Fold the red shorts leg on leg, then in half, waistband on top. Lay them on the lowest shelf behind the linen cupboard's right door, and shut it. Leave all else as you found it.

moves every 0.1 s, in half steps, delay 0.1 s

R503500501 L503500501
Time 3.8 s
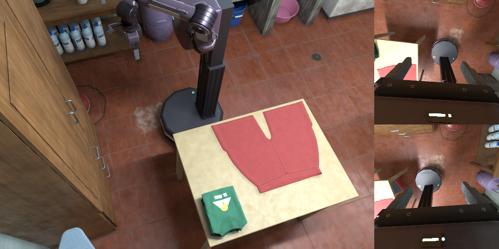C563 R407778577500600500467500594110e467716625 L455778492500600500467500594110e530716476

B500500505
B500500519
B500500537
B500500551
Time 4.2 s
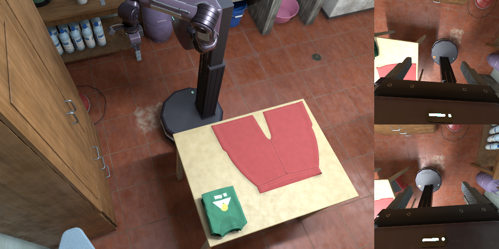C563 R407778572500600500463500593110e466716623 L458778489500600500463500593110e532716476

B500500559
L505498497 B500500562
B500500558
B500500547
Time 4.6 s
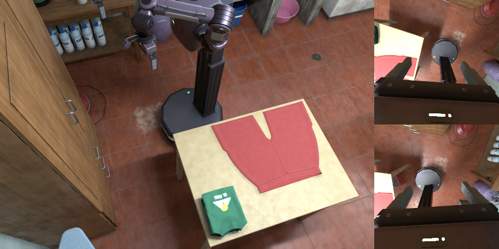C563 R409778548500600500447500585110e457716610 L474778476500600500447500585110e548716477

R501498506 B500500532
B500500514
hold
hold
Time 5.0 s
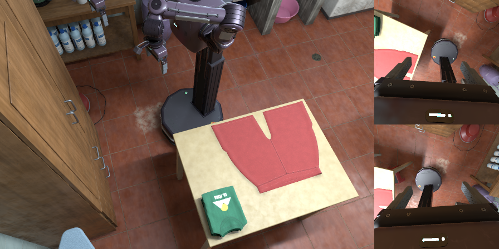C563 R411778538500600500440500580110e454716602 L482778471500600500441500580110e557716479

hold
hold
hold
R508516480495500507497e487506509
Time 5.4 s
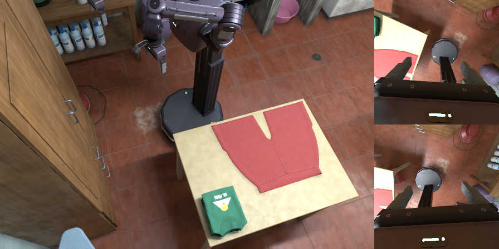C563 R410778539500600500441500580110e454716602 L481778472500600500441500581110e557716479

R511534460491500514500
R512542453489502517493
R508542451486502521489
R505544445484502522500
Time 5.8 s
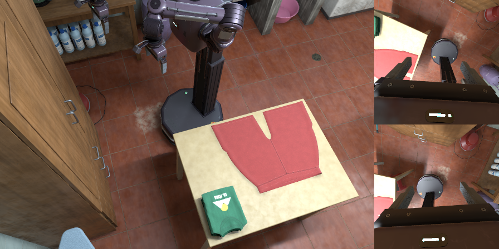C563 R412785530490599494441499581099e449719606 L481778471500600500441500580110e557716479

R506546443484502522495e460528492
R505548441484500522500e457530482
R501550441482500523495e458532475
R498550440483502524500e467528467
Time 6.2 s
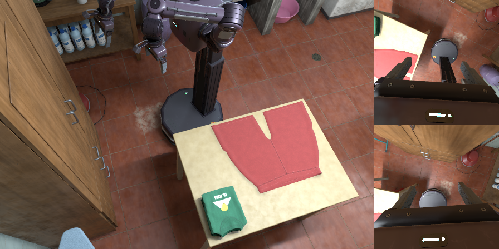C563 R412796517473595483442498582089e441724605 L481778471500600500441500581110e557716479

R494550440482502525495e479522459
R491550439482500525500e469536453
R489552440483500527495e438574446
R484552443483502527500e426606444
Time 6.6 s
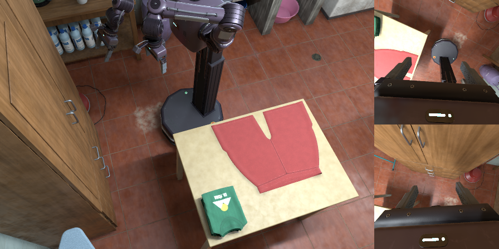C563 R411807503456585471443499582079e434730596 L481778471500600500441500581110e557716479

R479552446483502527495e436616446
R477550447483502527500e455604449
R476546449483502527495e476580454
R477546451481502528500e490560458
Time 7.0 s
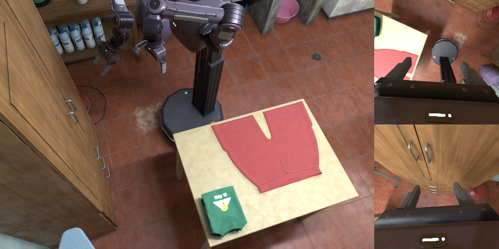C563 R405820489438568461446499584069e420757582 L481778471500600500441500581110e557716479

R476544454481500528495
R472542456483500527500
R469542458484500526495e497558468
R468540460484502526500e495570478
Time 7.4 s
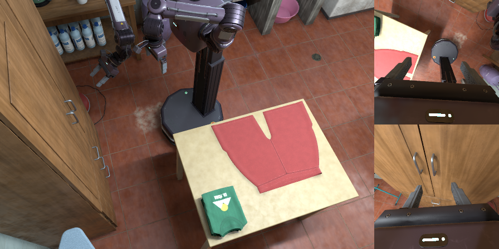C563 R400829480427552454446499584059e420764576 L481778471500600500441500581110e557716479

R466540466483502524496e495564487
R468536469483500524500e501542488
R468534474485500523500e504528482
R466530473488500520500e513518477
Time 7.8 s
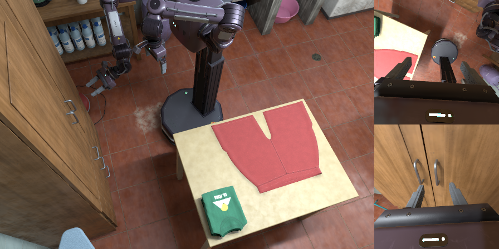C563 R391839471418530451448500586055e420779571 L481778471500600500441500581110e557716479

R461528473490498516500e511514474
R458524475493498513500e514514475
R458520479495498512500e516514474
R473510487496498509500e512510480
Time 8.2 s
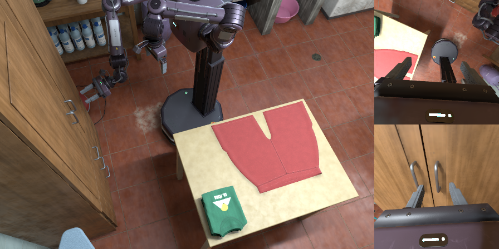C563 R383845466416520450449500586055e421782567 L481778471500600500441500581110e557716479

hold
hold
hold
hold
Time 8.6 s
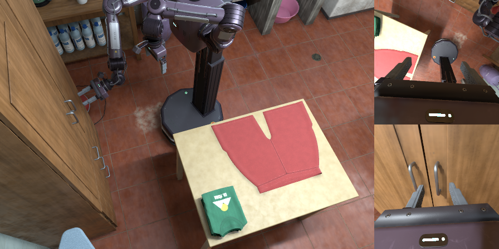C563 R381846464416517449448500586055e423783565 L481778471500600500441500581110e557716479

hold
R499496503
hold
hold
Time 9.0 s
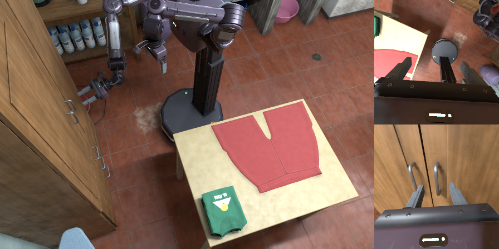C563 R381845464416517449448500585055e423783565 L481778471500600500441500581110e557716479

hold
R491502496500500500496
R478506489500500500491
R472512485
R471512483500500500485
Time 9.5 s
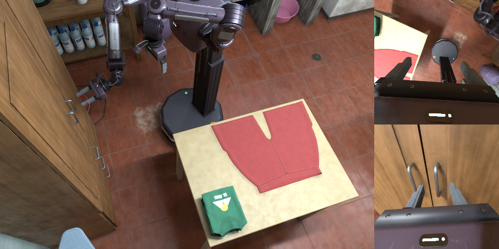C563 R378847462416517449448500585055e424785563 L481778471500600500441500581110e557716479

R470512482
R471512483499500498496
R472510485
R477508490
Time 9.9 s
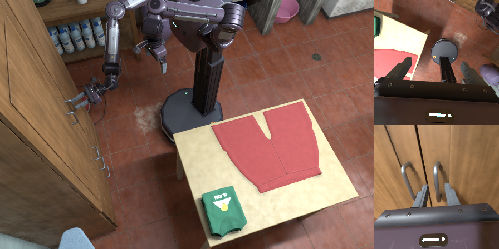C563 R372850458416517449448500586036e426788560 L481778471500600500441500581110e557716479

R488504495
hold
hold
R500498504500500500464
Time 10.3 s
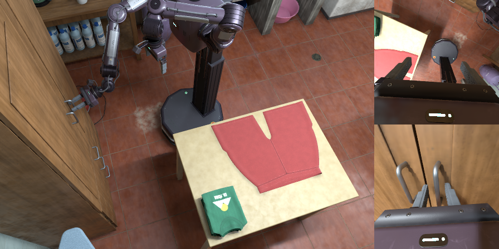C563 R368851456416518449448500585036e428790558 L481778471500600500441500581110e557716479

R500498504
R502498504
hold
hold
